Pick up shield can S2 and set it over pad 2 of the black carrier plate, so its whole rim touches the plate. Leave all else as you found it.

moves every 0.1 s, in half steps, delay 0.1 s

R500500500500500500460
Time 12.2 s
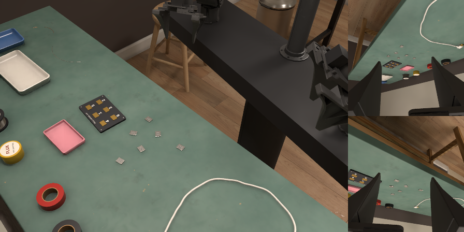C546 R505637456485585450595498468075 L567621367448585512488506401075

R500500488500502500460
R501500468500504500470
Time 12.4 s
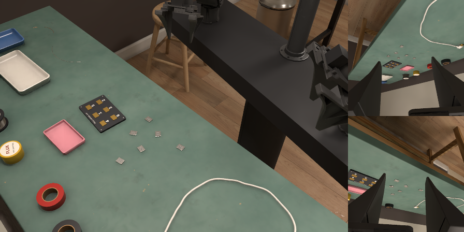C546 R506637455485586450595498468038 L567621367448585512488506401075

R502500436498508500500
R503502405498510500500
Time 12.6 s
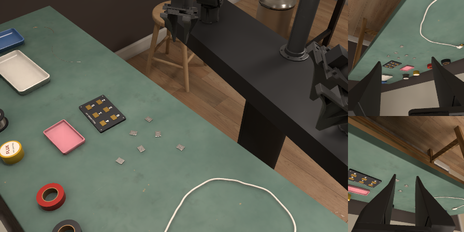C546 R506637450485586451594498466030 L567621367448585512488506401075

R504504387498512500500
R505506385498512500500
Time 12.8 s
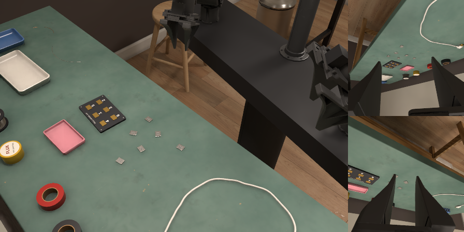C546 R506638440483585451593497463030 L567621367448585512488506401075

R504510389498512500500
R504514389498514500500
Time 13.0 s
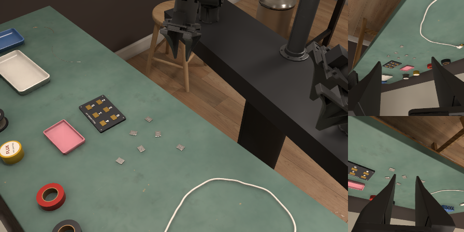C546 R506638430482585451592497460030 L567621367448585512488506401075

R502516389498514500500
R498520386498514500500
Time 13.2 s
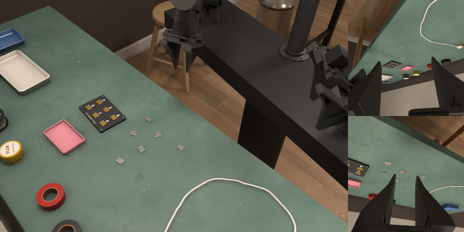C546 R506639422480585451590496457030 L567621367448585512488506401075

R498524386498514498500
R500530389500514498500
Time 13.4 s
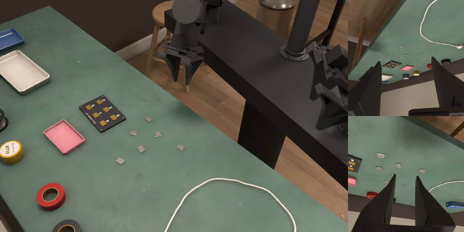C546 R506642408478584451588495452030 L567621367448585512488506401075

R501538393500514498500
R501546397500512500500
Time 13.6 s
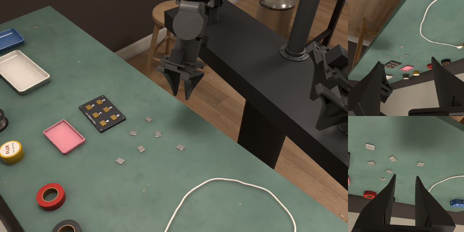C546 R506645398476584451586494449030 L567621367448585512488506401075

R500552411502512500500
R499554433502510500500
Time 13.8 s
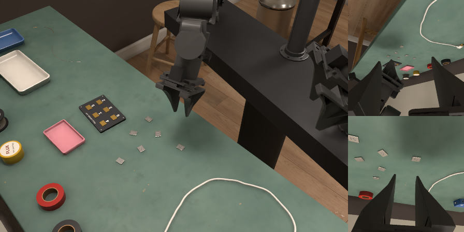C546 R506648391475584451584494447030 L567621367448585512488506401075

R497548459502508498500
R495538479502506498500
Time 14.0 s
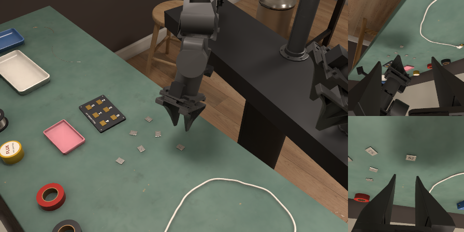C546 R506653385474584452583494444030 L567621367448585512488506401075

R498526489
hold
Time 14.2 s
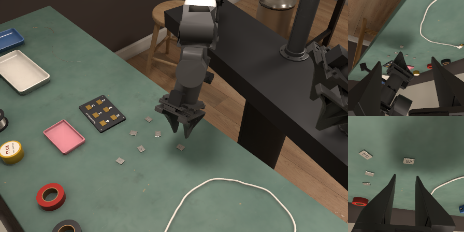C546 R506656383474585453582494443030 L567621367448585512488506401075

hold
hold
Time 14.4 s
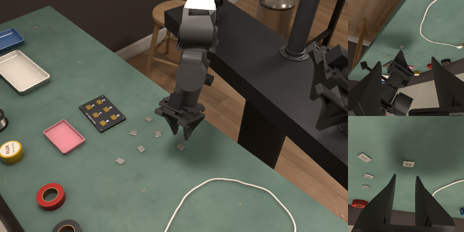C546 R506657383474585454582494443030 L567621367448585512488506401075

R493516491498504502500
R488532486498506502500
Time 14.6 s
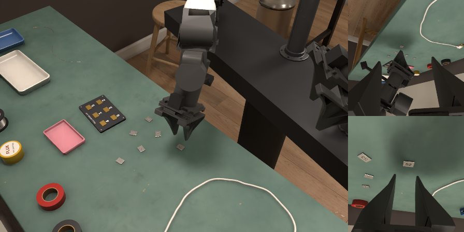C546 R505657383473585454582494442030 L567621367448585512488506401075

R492538487498506502500
R496534489
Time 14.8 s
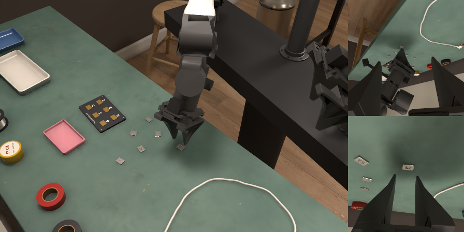C546 R505661381473584454581494441030 L567621367448585512488506401075

R497526493
R498520498500502500500
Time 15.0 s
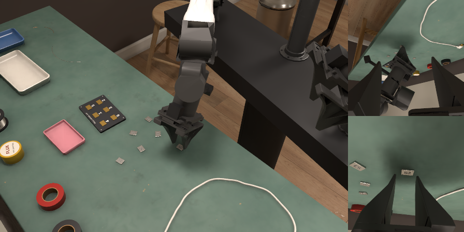C546 R505663381472584453580494441030 L567621367448585512488506401075

R498512500
hold
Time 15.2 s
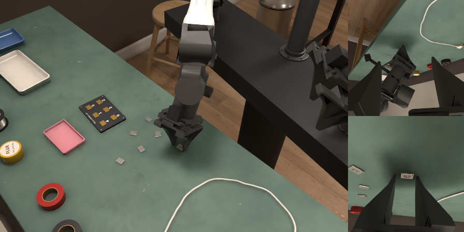C546 R505664381472584454580494441030 L567621367448585512488506401075

hold
R498506500500502500485
hold
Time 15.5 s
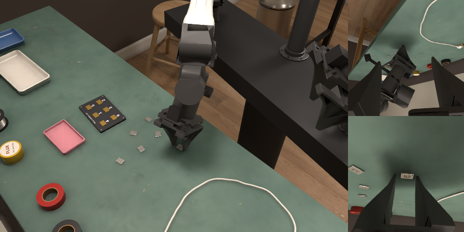C546 R504664381472584453580494441017 L567621367448585512488506401075

hold
R498508500
R498508500500502500496
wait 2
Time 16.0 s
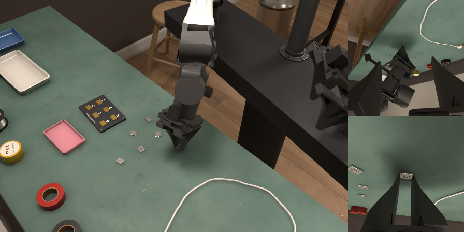C546 R504664380472584453580493441017 L567621367448585512488506401075

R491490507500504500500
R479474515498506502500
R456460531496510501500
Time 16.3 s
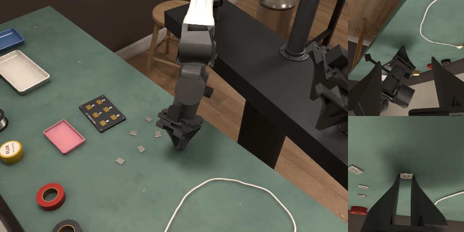C546 R504663381472584453580493440017 L567621367448585512488506401075

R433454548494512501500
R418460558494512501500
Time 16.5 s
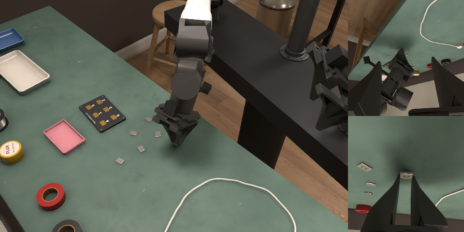C546 R499660385470583454578493437018 L567621367448585512488506401075

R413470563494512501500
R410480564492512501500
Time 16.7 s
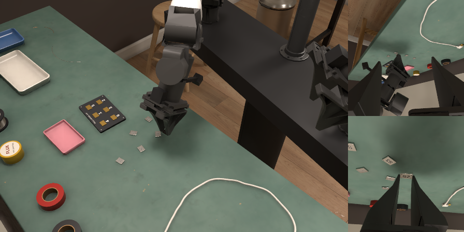C546 R493657389468583453576492435018 L567621367448585512488506401075

R408484564491512503500
R408488564491512503500
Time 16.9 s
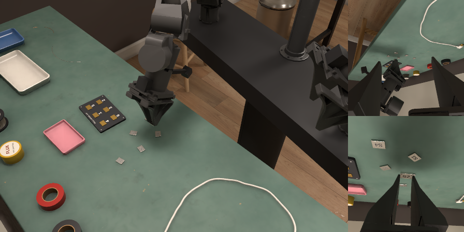C546 R485655395466582453573492432018 L567621367448585512488506401075

R408492566492512501500
R410498566492510501500
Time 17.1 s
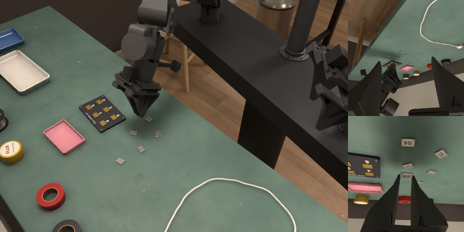C546 R474654403463580453569490429017 L567621367448585512488506401075

R411502562494510501500
R411506560494510501500
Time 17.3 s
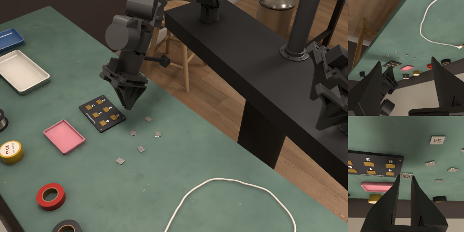C546 R466654409461579453567489426017 L567621367448585512488506401075

R411510560494510501500
R425514553494510501500
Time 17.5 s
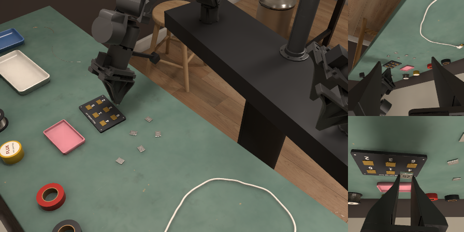C546 R457655415459578453564488424017 L567621367448585512488506401075

R441516541493508503500
R461518526
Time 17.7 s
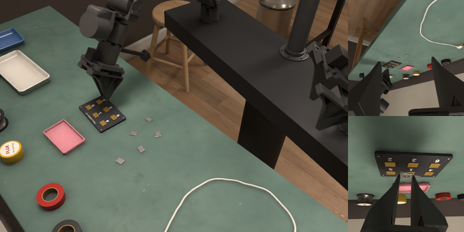C546 R451657420457577453561487422017 L567621367448585512488506401075

R477520515496502501500
R489514506498502500500
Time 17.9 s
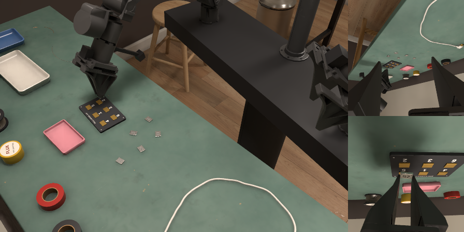C546 R448658422456576453560486422017 L567621367448585512488506401075

hold
hold
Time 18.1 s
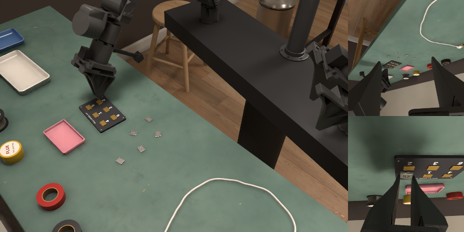C546 R447659423455576453560486421017 L567621367448585512488506401075

R500502498
R500504498
R503510496500496500500
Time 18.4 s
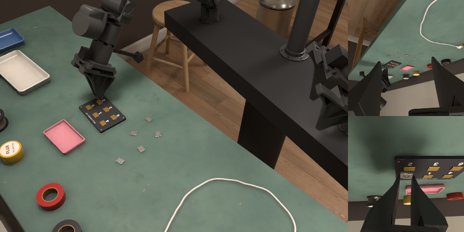C546 R447659423455576453560486421017 L567621367448585512488506401075

R507518493500494502500
R503516492
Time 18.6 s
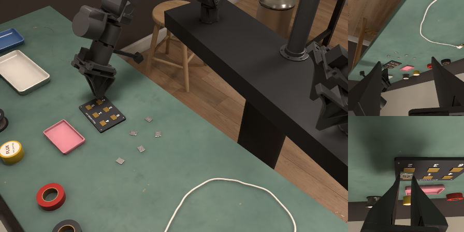C546 R447661423456576452561486422017 L567621367448585512488506401075

R499512494
R495506495500500500500
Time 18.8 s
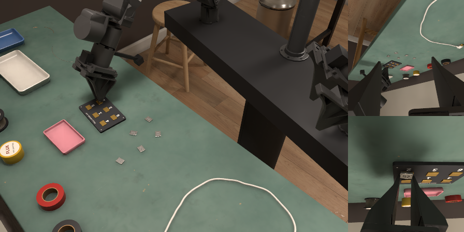C546 R447662422456576452561486422017 L567621367448585512488506401075

R494502497
R497502495
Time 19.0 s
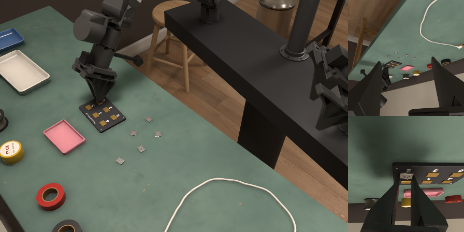C546 R447662422456576452561486422017 L567621367448585512488506401075

R501504494
R503504494
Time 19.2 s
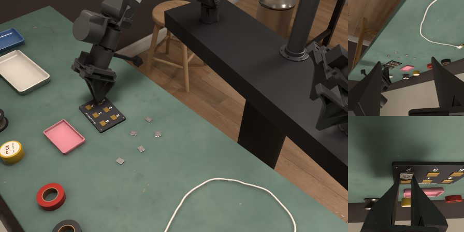C546 R446662421456575452561486422017 L567621367448585512488506401075

R507504495
hold
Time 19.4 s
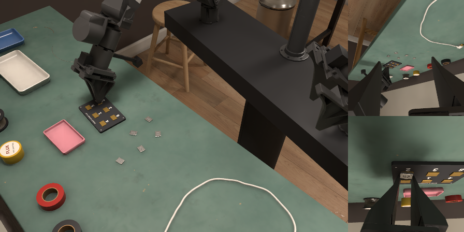C546 R447662421456575452562486422017 L567621367448585512488506401075

hold
R502504498
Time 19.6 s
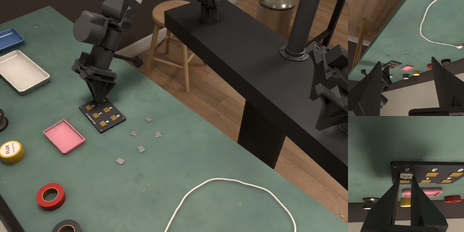C546 R447662421456575452562486422017 L567621367448585512488506401075

hold
hold
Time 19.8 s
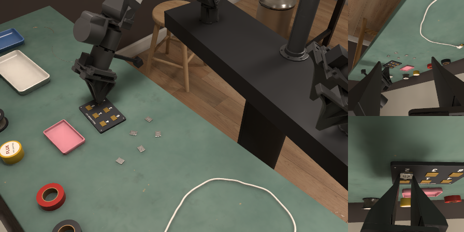C546 R447662421456575452562487422017 L567621367448585512488506401075

R502504498505500497500
R500506500511500498500
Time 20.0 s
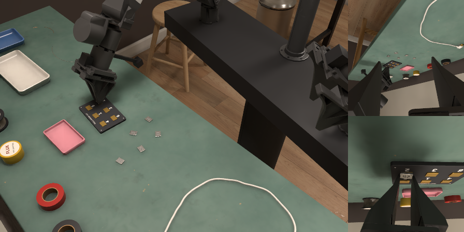C546 R447662421456576452562487422017 L567621367448585512488506401075

R500510500519500497500
R502512500523502496500
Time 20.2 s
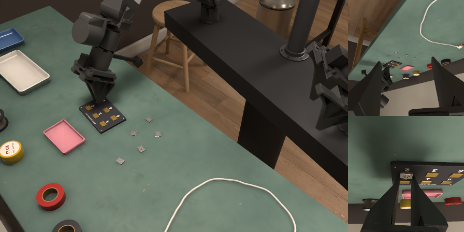C546 R447662420456578456561490422017 L567621367448585512488506401075

R502512500519502495500
R504510503513500496500
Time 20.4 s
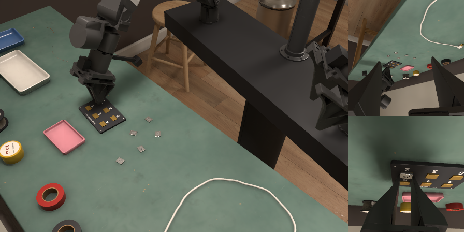C546 R447663420457582461561494421017 L567621367448585512488506401075

R504508503
hold
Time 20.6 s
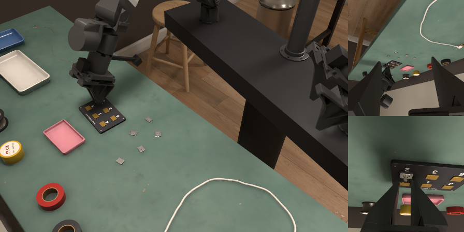C546 R447663420457582463561496421017 L567621367448585512488506401075

R504506503502500498510
hold
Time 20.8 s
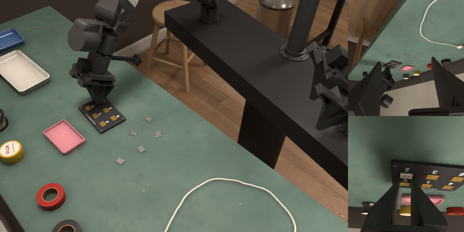C546 R447663420457582463561496421027 L567621367448585512488506401075

hold
R504498503
R503486505
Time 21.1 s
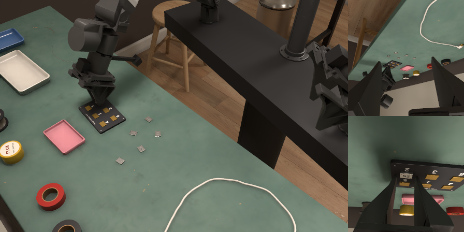C546 R447663420457582463561496421027 L567621367448585512488506401075

R507470507
R513452508
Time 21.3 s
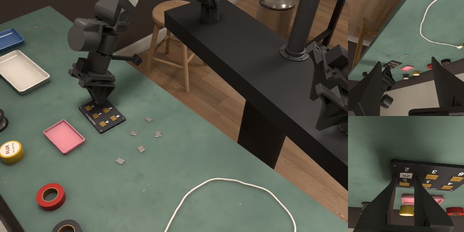C546 R447662420458583463561496421027 L567621367448585512488506401075

R526440516
R540434527
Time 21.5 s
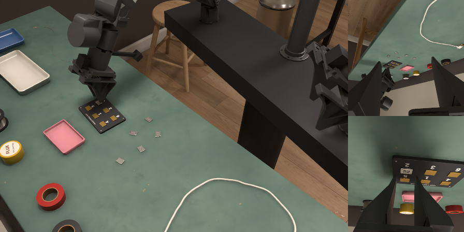C546 R449657421458583463561496421027 L567621367448585512488506401075

R544446531
R538462530
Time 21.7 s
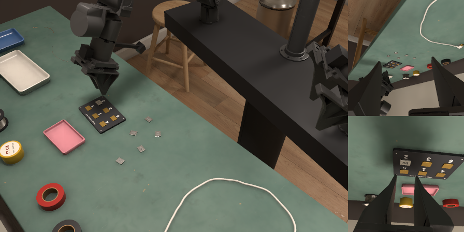C546 R452651424458583463561496421027 L567621367448585512488506401075

R523480520
hold
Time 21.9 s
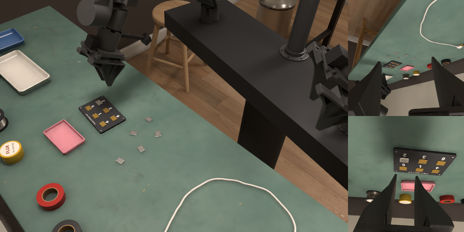C546 R455648426458583463561496421027 L567621367448585512488506401075

hold
hold
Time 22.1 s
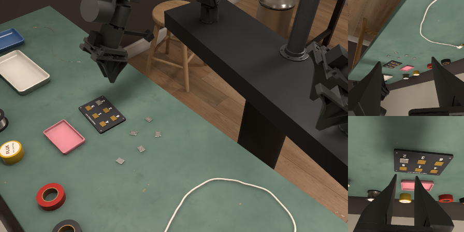C546 R456647427458583463561496421027 L567621367448585512488506401075

hold
hold
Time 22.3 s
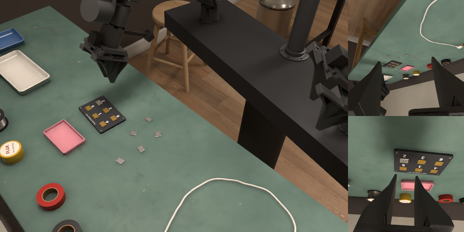C546 R456647427458583463561496421027 L567621367448585512488506401075

hold
hold
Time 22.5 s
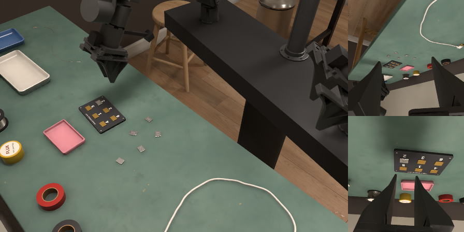C546 R456647427458583463561496421027 L567621367448585512488506401075

hold
hold
